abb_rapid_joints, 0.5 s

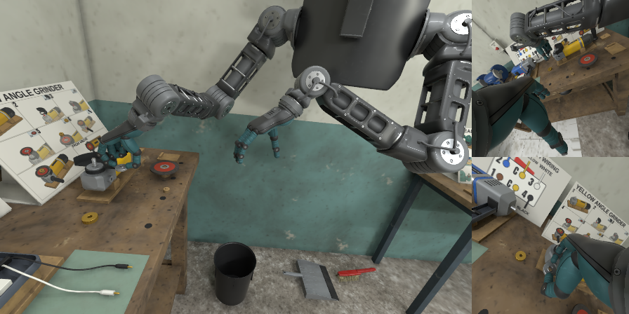R joints 17 27 -8 92 -7 -96 72, 548 -448 124, 0 0 -100, 33 -95 0, 14, tips 17 26 107, 18 66 108, 6 44 65, -10 41 58. L joints 31 8 -66 113 17 -83 28, 364 -141 182, 0 0 -100, -68 74 0, 96, tips 15 12 123, 21 -106 124, 4 -106 125, -13 -107 122. Torso joints 527. Base. Camera 890 15 427, -83 -35 -43, -43 90 10
T_ROB_R: MoveAbsJ [17.4,26.7,-7.9,92.2,-7.4,-96.3,72.2], vmax, fine, tool0;
T_ROB_R: g_MoveTo 13.9;
T_ROB_R: Set_thumb [17.4,26.3,106.7];
T_ROB_R: Set_index [17.6,66.1,108.2];
T_ROB_R: Set_middle [6.5,44.2,65.3];
T_ROB_R: Set_ring [-9.7,41.3,58.4];
T_ROB_L: MoveAbsJ [31.4,7.7,-65.7,112.8,17.1,-82.9,27.7], vmax, fine, tool0;
T_ROB_L: g_MoveTo 96.0;
T_ROB_L: Set_thumb [15.1,12.0,123.1];
T_ROB_L: Set_index [21.1,-105.7,124.2];
T_ROB_L: Set_middle [4.0,-106.2,125.3];
T_ROB_L: Set_ring [-12.5,-106.9,121.5];
Set_torso [527.0];
Set_base [0.0,0.0,0.0];

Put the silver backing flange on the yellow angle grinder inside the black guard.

T_ROB_R: MoveAbsJ [29.3,27.2,-2.3,71.5,-12.3,-100.8,84.9], vmax, fine, tool0;
T_ROB_R: g_MoveTo 0.0;
T_ROB_R: Set_thumb [16.9,28.1,105.1];
T_ROB_R: Set_index [17.9,61.4,106.2];
T_ROB_R: Set_middle [6.5,44.1,65.3];
T_ROB_R: Set_ring [-9.7,41.3,58.6];
T_ROB_L: MoveAbsJ [31.4,7.7,-65.6,112.8,17.2,-83.0,27.7], vmax, fine, tool0;
Set_base [0.0,0.1,0.0];
